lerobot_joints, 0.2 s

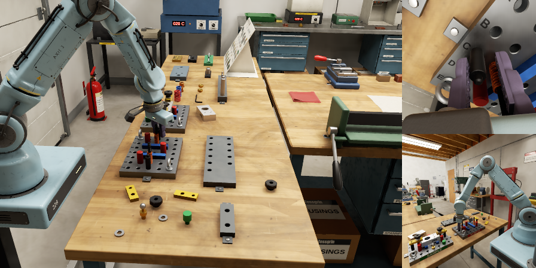R joints -26 35 17 118 -29 28 3, 414 299 42, 6 8 -100, 77 -64 0, 27. Torso joints 568. Base. Camera 617 -812 600, -4 89 -45, 100 5 2
{"j1.pos": -26.4, "j2.pos": 35.3, "j3.pos": 17.3, "j4.pos": 118.0, "j5.pos": -29.2, "j6.pos": 27.7, "j7.pos": 3.2, "grip.pos": 38, "t1.pos": 568.2, "forward.pos": 0.0, "left.pos": 0.0, "turn_left.pos": 0.0}

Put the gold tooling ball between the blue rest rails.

{"j1.pos": -25.4, "j2.pos": 33.3, "j3.pos": 18.8, "j4.pos": 117.6, "j5.pos": -28.7, "j6.pos": 30.5, "j7.pos": 1.4, "grip.pos": 38, "t1.pos": 568.3, "forward.pos": 0.0, "left.pos": -0.1, "turn_left.pos": 0.0}
